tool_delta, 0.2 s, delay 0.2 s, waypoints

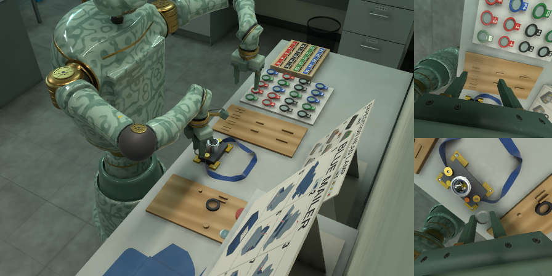R -42 965 986, -1 100 0, 47 0 -88, 31. L 131 897 1263, 0 100 0, 86 0 -50, 68. Base. Camera 1049, -1 68 73, 100 2 0

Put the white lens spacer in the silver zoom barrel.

R568472503499501464491 L499500500500500500500 B500500500
